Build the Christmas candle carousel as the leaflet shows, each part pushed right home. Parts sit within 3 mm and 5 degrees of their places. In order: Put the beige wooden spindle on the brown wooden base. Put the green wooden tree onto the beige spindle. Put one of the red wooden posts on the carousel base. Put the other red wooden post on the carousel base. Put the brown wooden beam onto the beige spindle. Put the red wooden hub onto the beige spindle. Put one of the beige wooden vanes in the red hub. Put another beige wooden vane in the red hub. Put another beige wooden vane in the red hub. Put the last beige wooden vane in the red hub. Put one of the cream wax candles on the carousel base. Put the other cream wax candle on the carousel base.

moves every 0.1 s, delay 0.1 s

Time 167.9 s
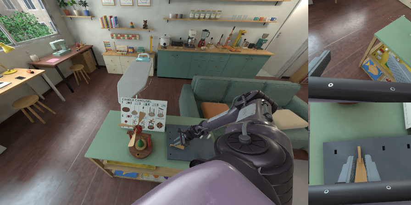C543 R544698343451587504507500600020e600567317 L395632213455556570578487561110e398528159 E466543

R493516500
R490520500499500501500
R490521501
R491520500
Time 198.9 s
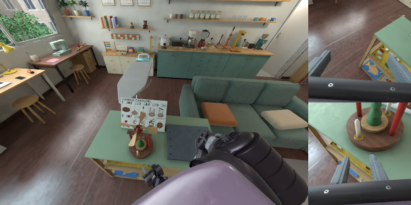C543 R489694303453560564580500560038e570614302 L396632213455556570578487561110e399528159 E466543

hold
hold
hold
hold
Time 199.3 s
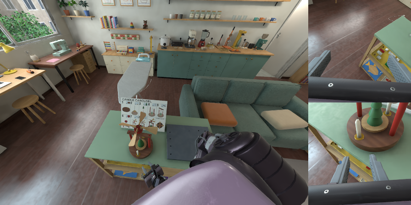C543 R489694303453560564580500560038e570614302 L396632213455556570578487561110e399528159 E466543

hold
hold
hold
hold
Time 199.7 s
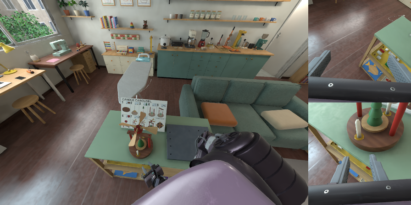C543 R489694303453560564580500560038e570614302 L396632213455556570578487561110e399528159 E466543

done
